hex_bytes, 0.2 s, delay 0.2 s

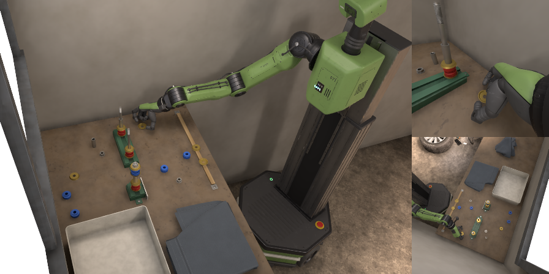R -130 1287 1235, -25 91 -33, -80 0 60, 29, tips 16 16 107, 16 78 108, 6 44 74, -10 40 66. Base. Camera 2109, 8 73 68, 99 -11 0

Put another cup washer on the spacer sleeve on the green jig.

7FC805809800800800B0B800800800800800800800800800800800800800800800
